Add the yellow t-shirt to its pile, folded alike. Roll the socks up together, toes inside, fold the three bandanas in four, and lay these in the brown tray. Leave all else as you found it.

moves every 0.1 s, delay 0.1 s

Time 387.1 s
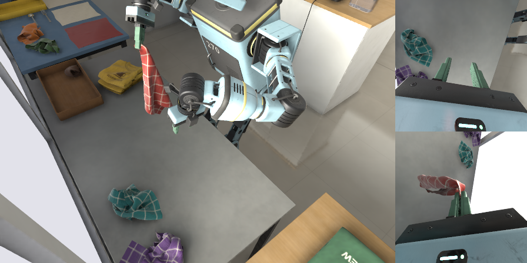C550 R444634458490580441461443428002e423611560 L485673397482597519583504555045e568645395

R509503493502489501500 L504502485500503500500
R509504493502490501500 L504502486500504500500
R509504493502490502500 L504502486500504500500
R509503493502490502500 L504502486500504500500
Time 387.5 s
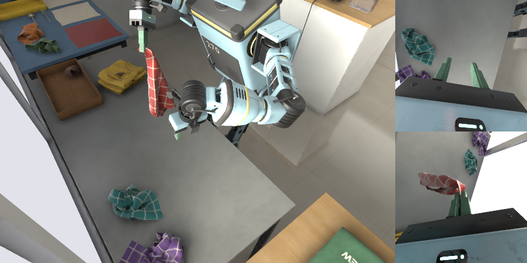C550 R448636455498582443474444421002e423613556 L487674391483596520587504550045e568646395

R510503494503489501500e503500491 L504502486500504500500
R509503494503490501500 L504502486500504500500
R508503494502490502500 L504502487500504500500
R508503495501491501500 L503501488499503500500
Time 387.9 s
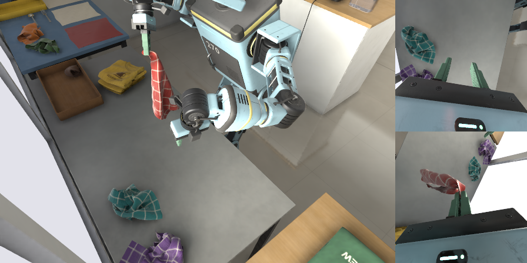C550 R452637452504584446488446416002e425614552 L489675385485596522589504545045e568646395

R506503496501493501500 L502502491499502500500
R504501497501496501500 L501501494
R503500498501498500500 L501501496500501500500
R501500499500499500500
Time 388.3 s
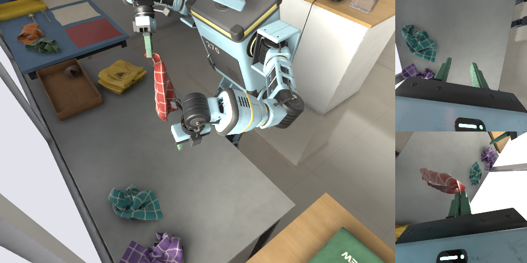C550 R454638451508585447496448415002e425615549 L490675381485597521591505542045e567646395

hold
hold
hold
hold
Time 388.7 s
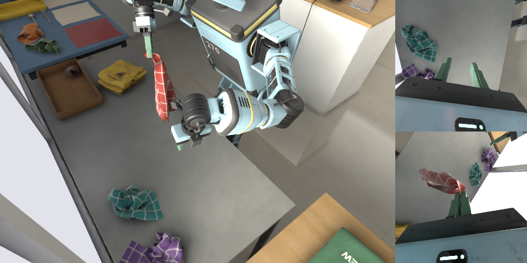C550 R454638451508585447497447415002e425615548 L490675381485597521591505542045e567646395

hold
hold
hold
hold
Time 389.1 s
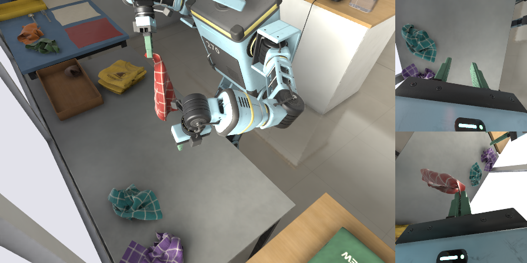C550 R454638451508585447497447415002e425615548 L490675381485597521591505542045e567646395

hold
hold
hold
hold
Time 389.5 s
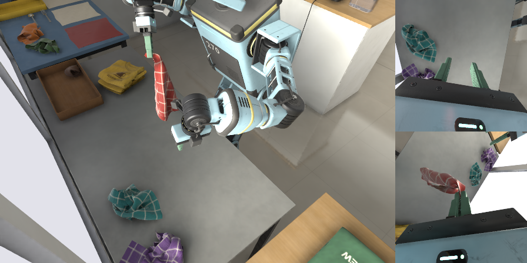C550 R454638451508585447497447415002e425615548 L490675381485597521591505542045e567646395

hold
hold
hold
hold
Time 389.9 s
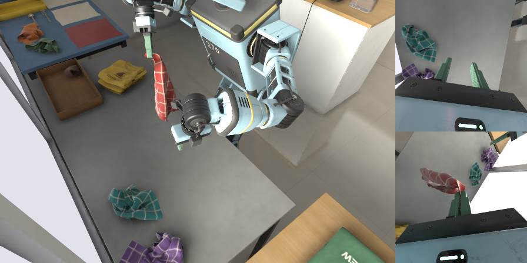C550 R454638451508585447497447415002e425615548 L490675381485597521591505542045e567646395

hold
hold
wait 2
R499502501
R497505501501500500500
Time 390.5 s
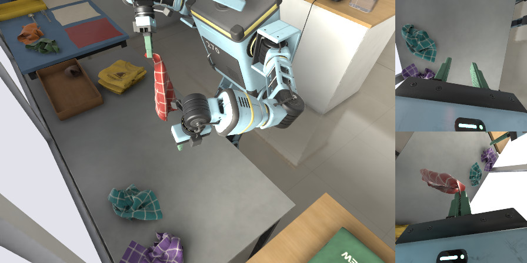C550 R454638451508585447497447415002e425615548 L490675381485597521591505542045e567646395

R494509502502501499500 L499500501
R492514504503502499500 L499501502500499500500
R489519505504502499500 L498501503500498499500e500497500
R486521506504502499500 L498501504
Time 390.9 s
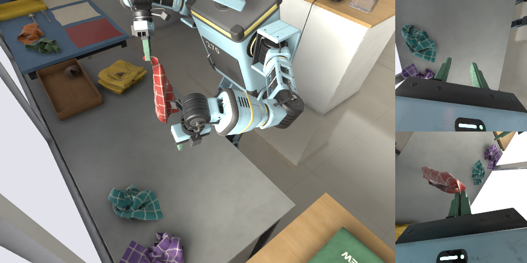C550 R451643452508586450494450413002e424617549 L490676381485597521590504542045e567646395

R484522507505502499500 L497501504500498500500
R483523507505503500500e496506505 L497502505500498500500
R482523506505503501500 L497502505499497499500
R482522507505502502500 L497502506499497499500
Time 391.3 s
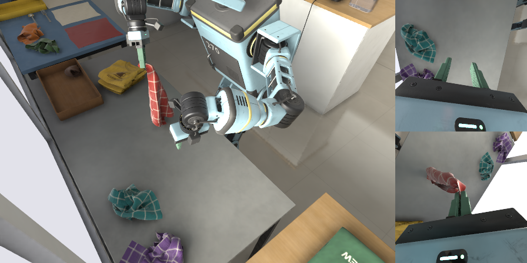C550 R444653455507590456491457410002e422621551 L488676383485597521589504545045e567646395

R481522508505502502500 L497502506500497500500
R481522507505503501500 L497502506500497500500
R481521507505503501500 L496502506500497499500
R481521507505502502500 L496502507500498499500
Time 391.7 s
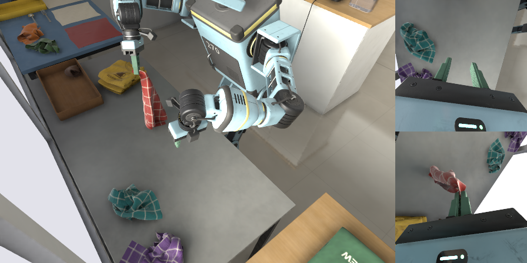C550 R436663458503593463488463408002e420625552 L487677386485597519587503549045e567646395

R480521507505502502500 L496503508499498499500
R480520507505503501500e498505503 L495503508499497499500
R480521507505503501500e498505503 L495503508500497499500
R481520507505503501500e498507502 L496502508500497500500
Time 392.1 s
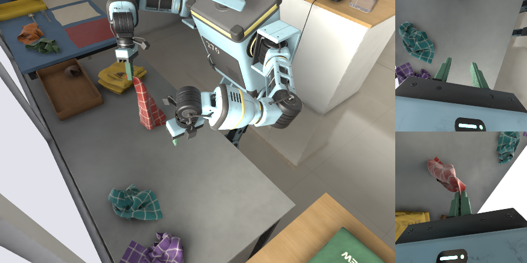C550 R428672461500595470486470406002e419628553 L485678389486597518585502553045e565647395

R481521507505503501500e498508501 L496503508500497500500
R481519507504502501500e498507502 L495501508500496500500
R480522508504502501500e498508500 L495505509500496499500
R480520507504502500500 L494503510499496499500
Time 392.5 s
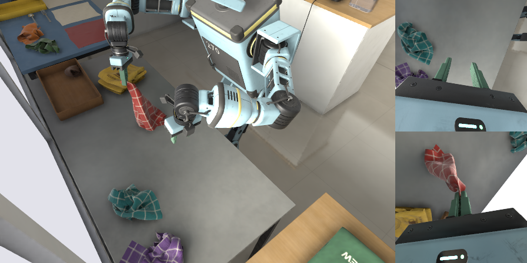C550 R419681464498597476483476404002e418631553 L483680393485597517582502557045e565647395

R481520507504503500500 L494503510499496499500
R481522507504502500500 L494505510499495498500
R480519507503502500500 L494503511500495499500
R481519507504503500500 L494503512500496499500
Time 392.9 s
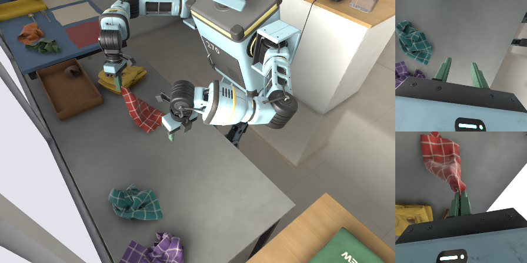C550 R410690467497598482480482404002e417635553 L480681397486598515578501563045e563647395

R481520507504503500500 L494504511499496499500
R481520507504502500500 L493504511499496499500
R481521508504502500500 L493504511500495499500
R481520507503502500500 L493504512500495499500
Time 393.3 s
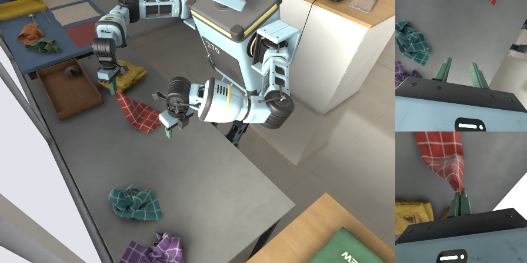C550 R402699470497599488476488404002e417640552 L477683402487598513574501568045e560648396

R481521507503502500500 L494504512499496499500
R481520507503502499500e501507494 L494504512499496499500
R482521507503502499500 L494504511499495499500e494497501
R482520506503503499500 L494504511499495499500
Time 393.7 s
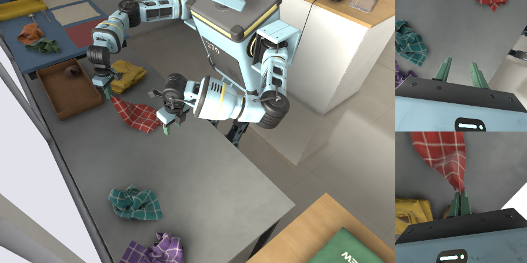C550 R394708473497600493473493404002e417644550 L475685407488599512569500573045e557649396

R482521506502503499500 L493503511500495499500
R482521507502502499500 L493504511500495499500
R482521507502502499500 L494504511499495499500
R484520506502502499500 L495504511499496499500
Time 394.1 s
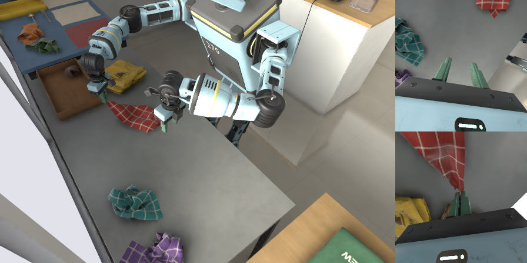C550 R386718476499600497469497405002e418650547 L472686412488599510563500578045e554648397

R486516504502502499500 L495503510500497499500
R489513503 L496503508500497499500
R492509503501501500500 L497502505
R495506502 L498501503500499500500
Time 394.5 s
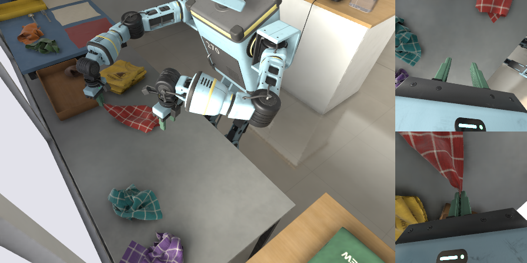C550 R380724478500600499467499406002e421655543 L470687416489599509559499581045e550648398

L499500501
hold
R500500500
hold
hold
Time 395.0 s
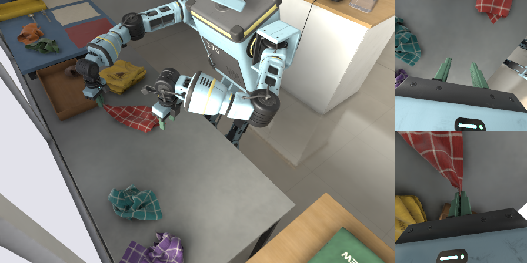C550 R379725478500600500467500406002e421656542 L469688416489599509559500581045e550649398

L498501502500499500511
L495501505
L491503510499498499500
L487505514499496498500
L482507518499495498500
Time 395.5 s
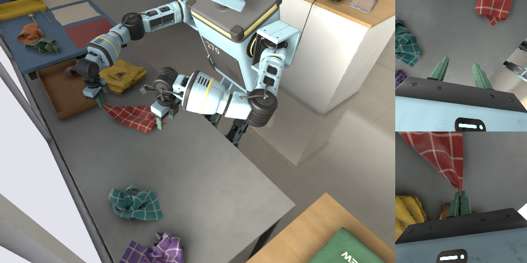C550 R379725478500600500467500406002e421656542 L467688418489599508557500582056e547649398

L480510521498494498500
L479512522498493498500e473500513
L479514522499493497500e474500514
L480515520499494498500
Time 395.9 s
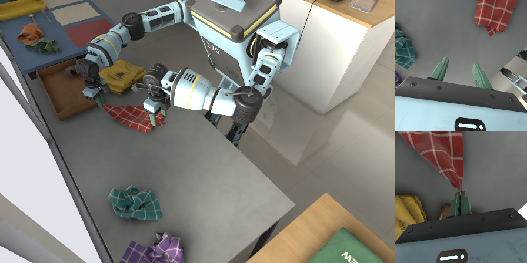C550 R379725479500600500467500406002e421656542 L459692427492600505549499587056e537649403

L481517520498494498500
L482517519498493498500
L484518518498493497500
L485520516499493497500
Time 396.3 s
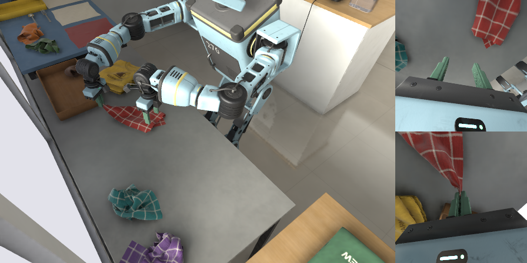C550 R379725478500600500467500406002e421656542 L450699435496600502541500591056e526651409

L485520516499494498500
L486521515498494499500
L488522514499493499500
L489523513500493499500
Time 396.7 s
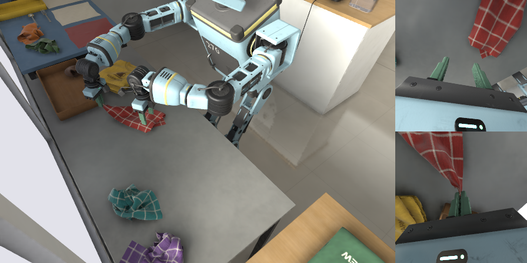C550 R379725478500600500467500406002e421656542 L444708442499600500531500595056e517655417

L490524512500493500500
L492523510500494500500
L495519507500495500500e494507508
L497513505
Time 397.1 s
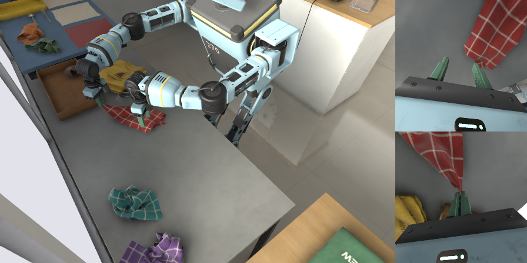C550 R379725478500600500467500406002e421656542 L439718447500600500521500598056e512661422

L498507503500498501500
L499504501
hold
hold
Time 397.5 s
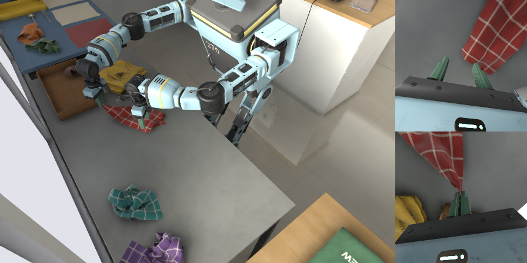C550 R379725478500600500467500406002e421656542 L438722449500600500518500598056e511662424

hold
L500500501500499500494
L499500501500497500500
L498500501500494500494
L498500501500491500500
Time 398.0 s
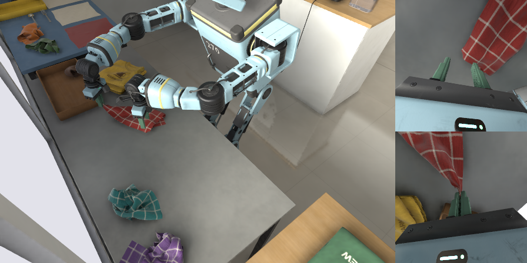C550 R379725478500600500467500406002e421656542 L438722449500600500516500599050e511662424

L497501502499488500494
L496502502499485500500
L496502502500483500497
L496502502500483500500
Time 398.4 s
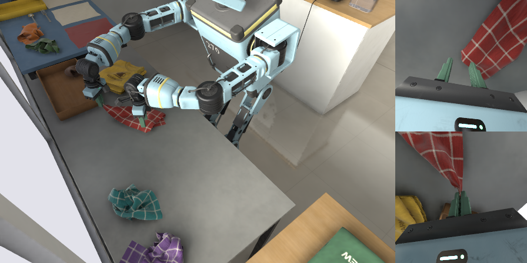C550 R379725478500600500467500406002e421656542 L437723450500600499498501600039e510663426

L496502502500484500500
L496503503500484500500
L496504502500483500500e497500504
L497505502500483500500e497500504
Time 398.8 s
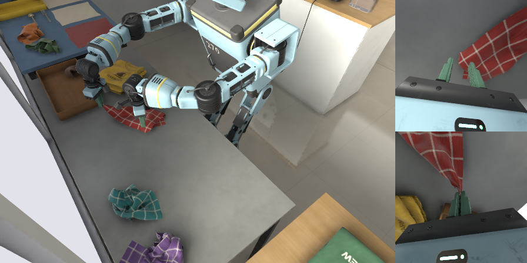C550 R379725478500600500467500406002e421656542 L435724451500600500473500596036e508664428

L497504502500483500500
L497504502500483500500
L497506502500483500500
L497506502499484500500
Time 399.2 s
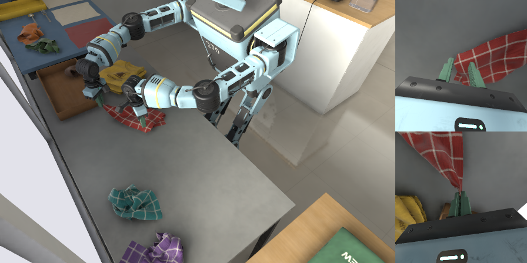C550 R379725478500600500467500406002e421656542 L434726451500600500449500586036e507665430

L497506502499484500500
L498505502500483501500
L498506502500483501500
L498508502500484500500
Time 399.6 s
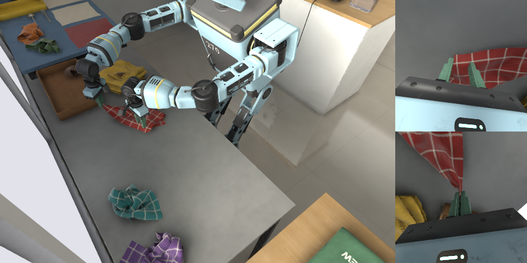C550 R379725479500600500467500406002e421656542 L432728452500600500429500571036e506667432

L498510502500484500500
L498510502500484500500
L499509501500486500500e499502503
L500508501500490500500
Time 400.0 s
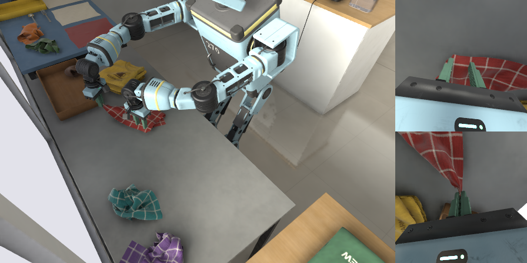C550 R379725478500600500467500406002e421656542 L431732453500600500414500551036e506669434

L500506501500493500500
L499504501500496500500
hold
L500500500
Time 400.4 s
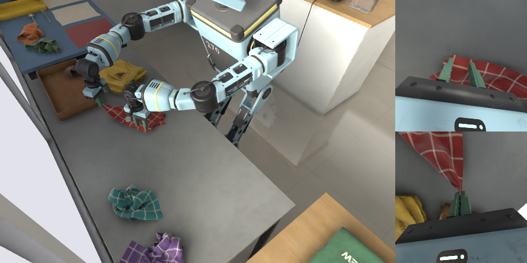C550 R379725478500600500467500406002e421656542 L431735453500600500409500541036e505670435

L500500500500500500500
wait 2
L501500501
L501501502
L501503502500499500500
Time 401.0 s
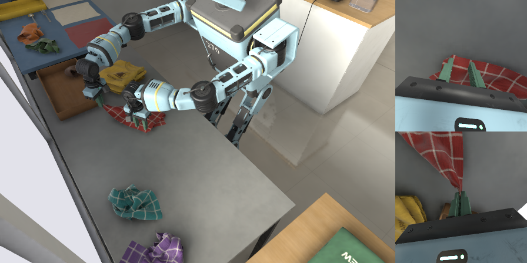C550 R379725478500600500467500406002e421656542 L431735454500600500409500541036e505670435

L500504501
L500506501
L500507500
L500507499
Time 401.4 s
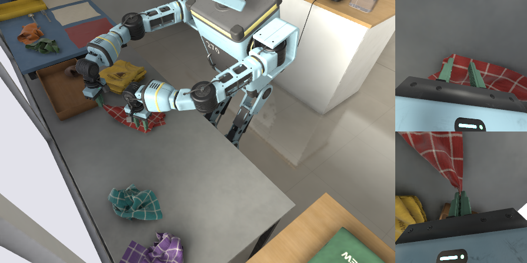C550 R379725478500600500467500406002e421656542 L431737454500600500408500540036e505671435

L500505499
L500504499
L499503499
hold
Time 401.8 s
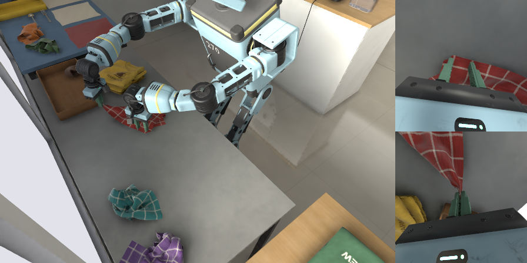C550 R379725478500600500467500406002e421656542 L431739454500600500408500540036e505672436

L500500500500500501500
hold
hold
hold
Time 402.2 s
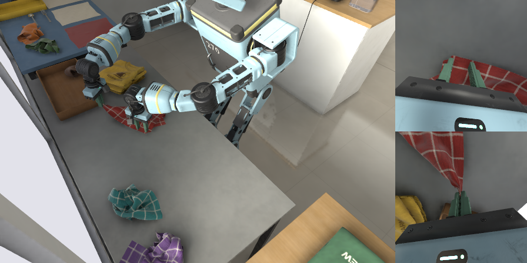C550 R379725478500600500467500406002e421656542 L431739454500600500408500540036e506673435

L500502500
L500503500
L500504500
L500503500
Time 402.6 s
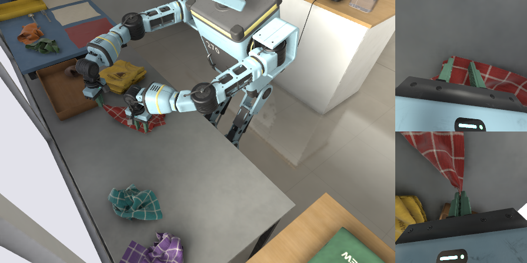C550 R379725479500600500467500406002e421656542 L431740454499600500408499540036e506673436

L500503500
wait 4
L500503500500500500494
hold
hold
hold
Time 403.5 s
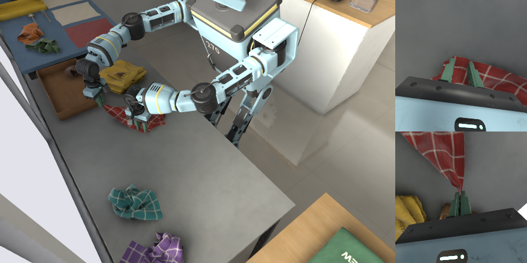C550 R379725479500600500467500406002e421656542 L431740454499600500408499540030e506673436

L501503500499500499494
hold
hold
L501503499500500500500
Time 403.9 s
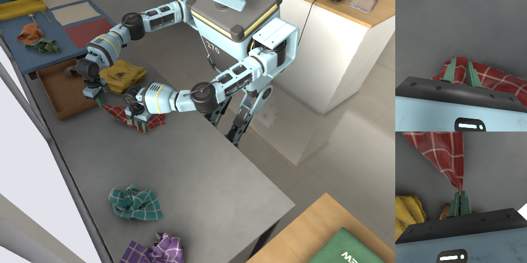C550 R379725479500600500467500406002e421656542 L431740454500600500408500540025e505673436

L501503499500500500494
hold
L501504500
hold
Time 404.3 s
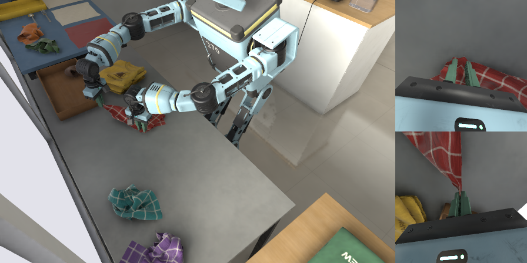C550 R379725479500600500467500406002e421656542 L431740454499600500408499540019e505673436

L501503499500500499494
hold
L501504499
hold
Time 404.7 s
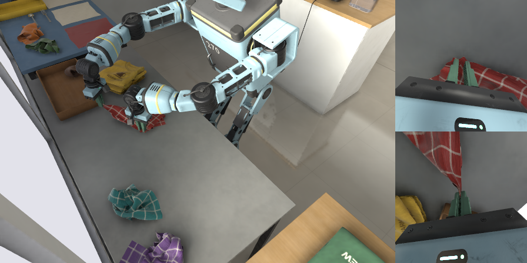C550 R379725479500600500467500406002e421656542 L431740454500600500408500540013e505673436

L501503499500500500495
hold
L501503499499500500497
hold
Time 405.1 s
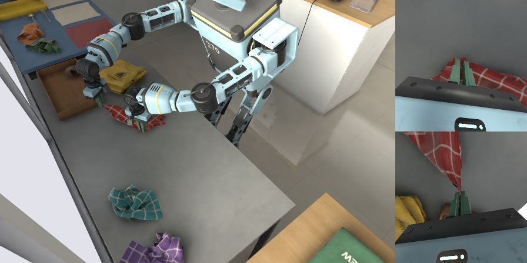C550 R380725478500600500467500406002e421656542 L431740454499600501408499540007e506673436

L501504499500500499497
hold
L501503499
L501503500499500500504
